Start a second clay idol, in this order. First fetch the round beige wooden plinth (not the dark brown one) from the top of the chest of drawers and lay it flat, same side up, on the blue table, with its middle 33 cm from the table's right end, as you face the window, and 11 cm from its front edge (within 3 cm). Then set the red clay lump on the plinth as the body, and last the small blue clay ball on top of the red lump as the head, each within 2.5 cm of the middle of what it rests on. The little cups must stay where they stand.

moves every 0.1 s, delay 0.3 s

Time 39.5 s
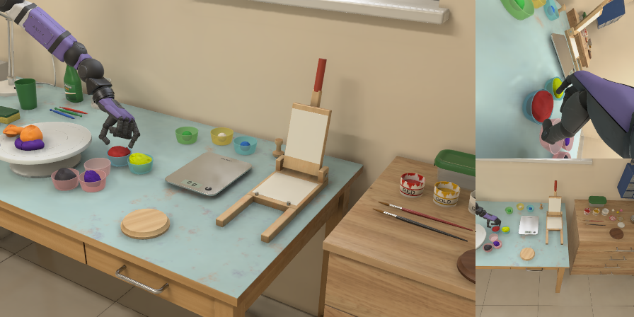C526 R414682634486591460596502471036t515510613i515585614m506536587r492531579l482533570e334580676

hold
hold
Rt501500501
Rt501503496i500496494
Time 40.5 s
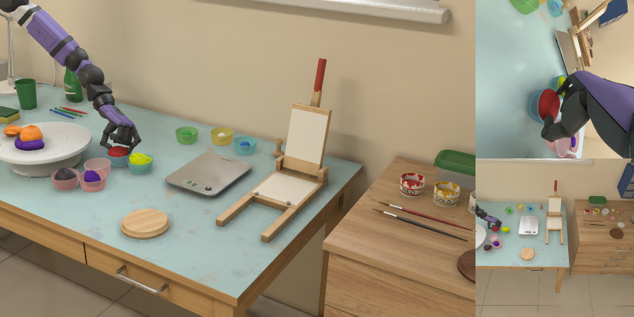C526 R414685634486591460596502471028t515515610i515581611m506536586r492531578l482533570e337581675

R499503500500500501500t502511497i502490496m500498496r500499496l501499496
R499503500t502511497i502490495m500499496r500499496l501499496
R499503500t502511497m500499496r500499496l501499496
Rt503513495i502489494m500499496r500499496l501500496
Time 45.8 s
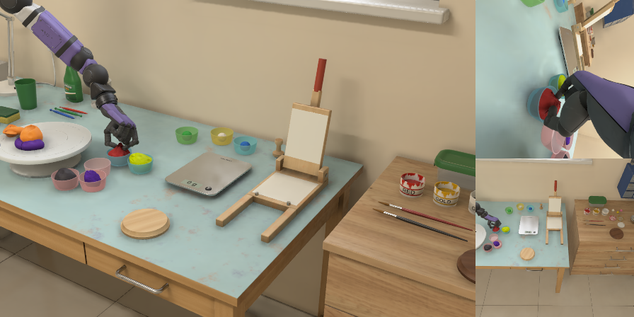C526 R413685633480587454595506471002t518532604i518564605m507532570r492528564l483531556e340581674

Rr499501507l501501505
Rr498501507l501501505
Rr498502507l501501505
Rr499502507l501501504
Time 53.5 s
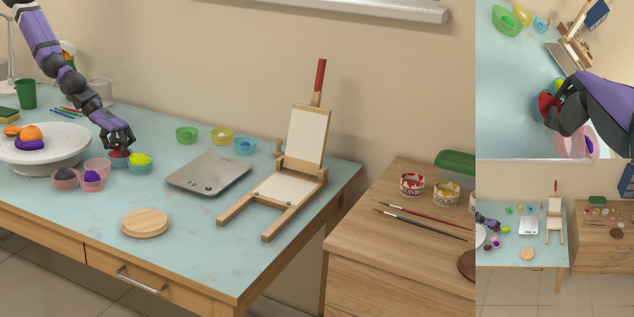C526 R414685633510599490595487471001t518532603i518564605m507532573r487568620l485535591e341581685

R498503502510499496500
R498503502508498496500
R498503503506499498500
hold
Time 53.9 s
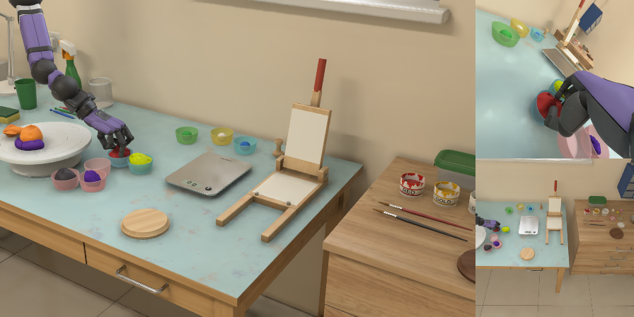C526 R414685633517598500594483471001t517532604i519564605m507532573r487569620l485535591e346581681

hold
hold
R499503503505499500500
R499503503508498499500
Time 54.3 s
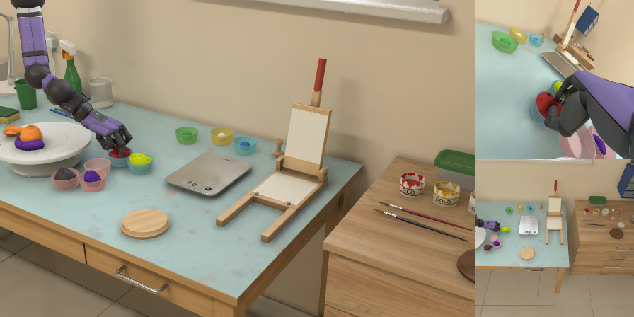C526 R414684633521598505594482471001t517532604i519564605m507532573r487570620l485535591e347581679

R498502502510498499500
R498502503510498499500
R498502503511498500500
R498502504510499500500r500499500
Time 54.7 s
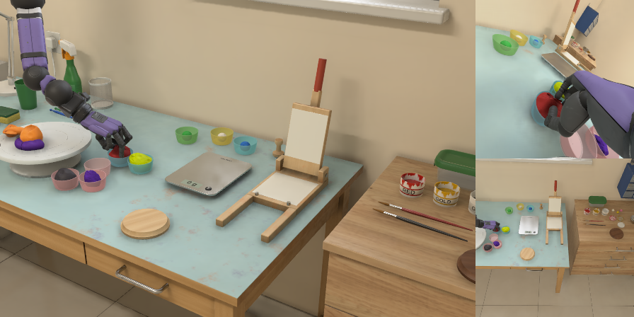C526 R414684633522597511594482472001t517532604i519564605m507532573r487570620l485535591e349581675

R498503504507499500500
hold
hold
hold
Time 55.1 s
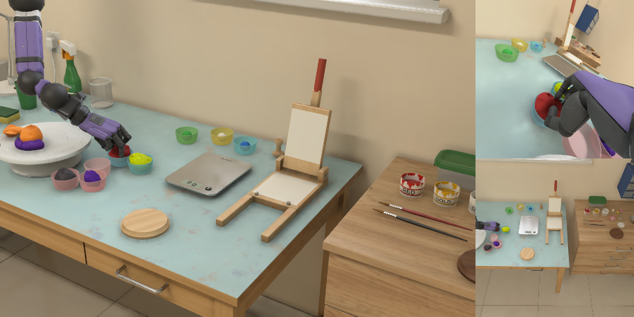C526 R413683633524594522594483471001t517532604i519564605m507532573r487571620l485535591e350581668

Rr500499500
hold
R500502504500500503500
R501499503498501505500
R502497503497501506500
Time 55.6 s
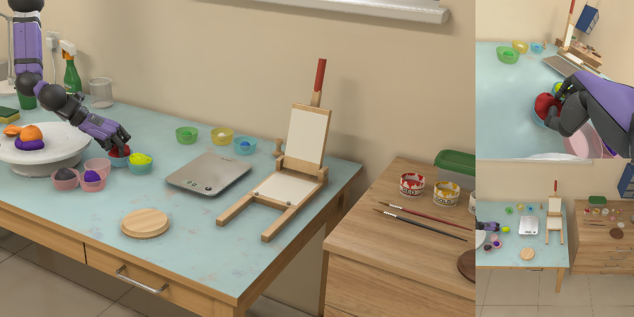C526 R413683634524594523594483472001t517532604i519564605m507532573r487571620l485535591e350581668

R502495500495501506500
R502494499494501507500
R501495500494501507500
R501496500494500505500
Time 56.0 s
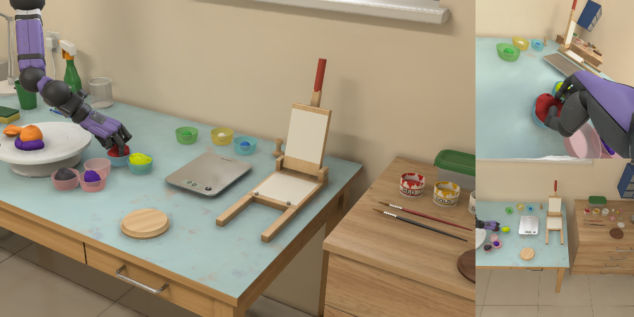C526 R414682634517597518595489471001t517532604i519564605m507532573r487570620l485535591e348582676

R501496500495500504500
hold
Ri500497499
hold
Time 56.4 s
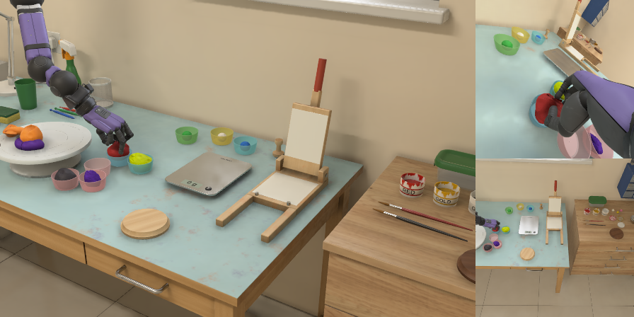C526 R414680634509599510596495471001t517532604i519564605m507532573r487570620l485535591e345581683

hold
R500489500
R499478498499501500500
R494475491499503501500
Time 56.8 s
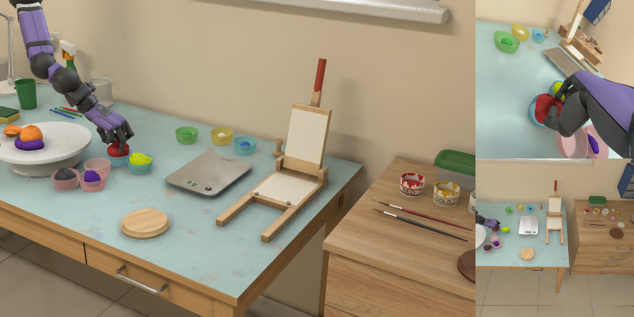C526 R414680634508599509596495471001t517532604i518564605m507532573r487570620l485535591e344581683

R489478482499506502500
R484487471499508503500
R480496465499510503500
R478499461498511503500
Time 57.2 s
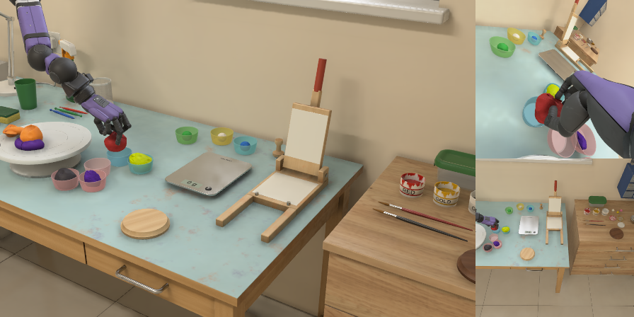C526 R410670628507600507594496465001t517532604i518564605m507532573r487570620l485535591e343580689

R478500462498512504500
R478501463498512504500
R479500462498511504500
R478500462498511504500
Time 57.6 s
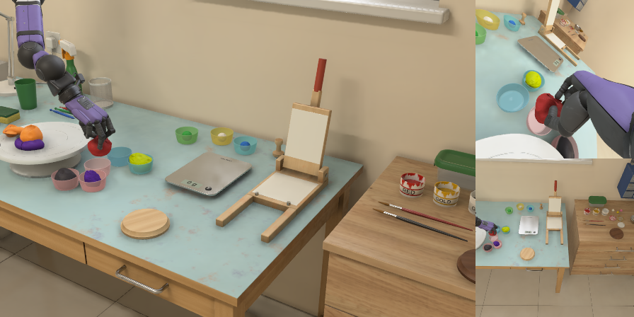C526 R402670613503600504588499452001t517532604i518564605m507532573r487570620l485535591e346581686

R478499461498512504500
R479500464498511504500
R480500466498510504500
R484500472498509503500
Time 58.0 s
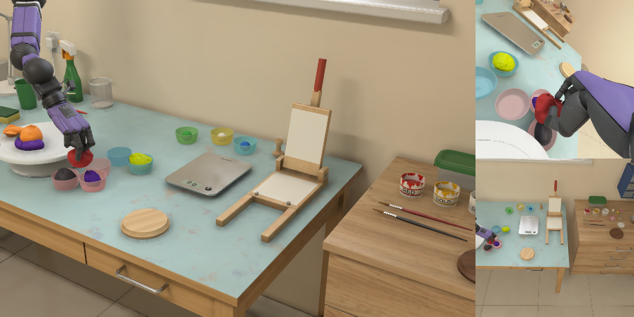C526 R392670594498600501576502435001t517532604i518564605m507532573r487570620l485535591e348581679

R489499480498506502500
R494499490499503501500
hold
hold
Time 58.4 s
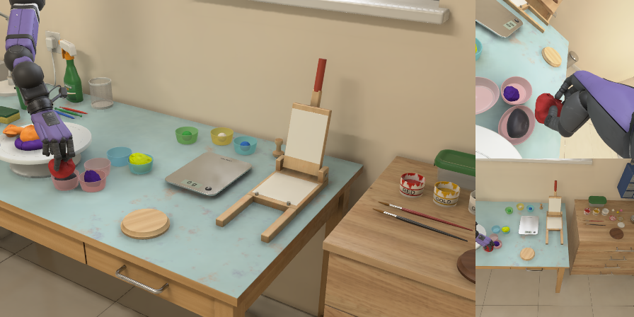C526 R386670584494600499569503428001t517532604i518564605m507532573r487570620l485535591e349581673

hold
B501500500
B507500500
B517500500
B530500500
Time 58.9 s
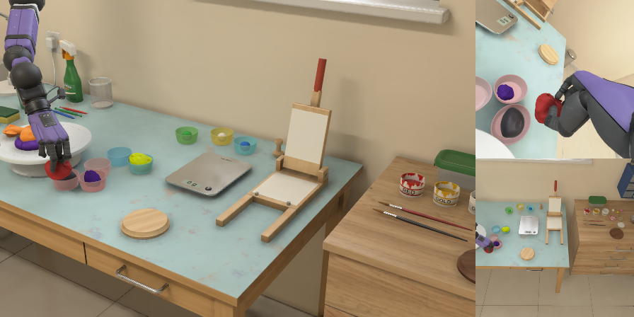C526 R385670583494600499568503427001t517532604i518564605m507532573r487570620l485535591e349581672

B541500500
B550501500
B557501500
B562500500
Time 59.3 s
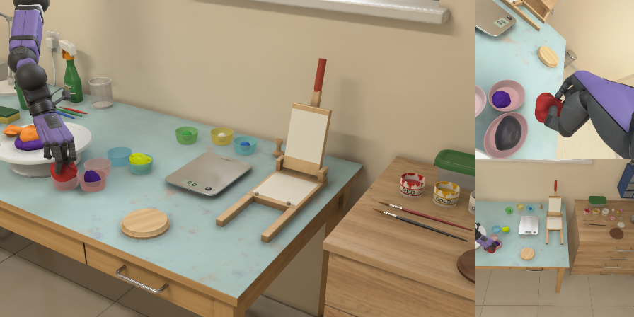C526 R393670578494600499568503427001t517532604i518564605m507532573r487570620l485535591e359581666

B564500500
B563500500
B560500500
B554500500
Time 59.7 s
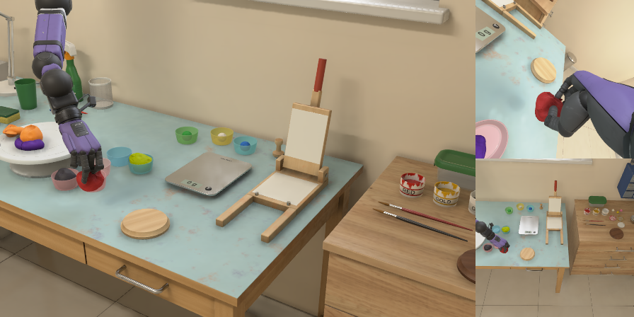C526 R415670564494600499568503427001t517532604i518564605m507532573r487570620l485535591e382581652

B547500500
B538500500
B527500500
B514500500
